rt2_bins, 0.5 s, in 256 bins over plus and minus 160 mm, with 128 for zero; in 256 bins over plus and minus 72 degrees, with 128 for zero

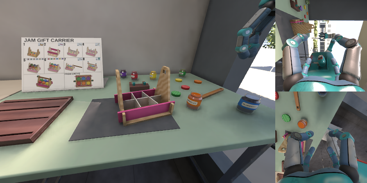R 330 -300 184, -1 0 -100, -93 37 1, 56, tips 0 -34 123, 35 0 123, 0 35 123, -35 0 123. L 387 290 215, 17 -99 -1, 70 11 70, 91, tips 0 52 123, 52 0 123, 0 -52 124, -52 0 123. Base. Head -8 27. Camera 167 -13 200, 88 -12 -46, -14 -99 0

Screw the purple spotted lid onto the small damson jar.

0 128 128 128 128 128 128 142 128 128 128 128 128 128 128 128 128 128 128 128 128 128 127 128 128 128 70 128 128 128 128 128 128 128 128 128 128 128 128 165 125 159 128 128
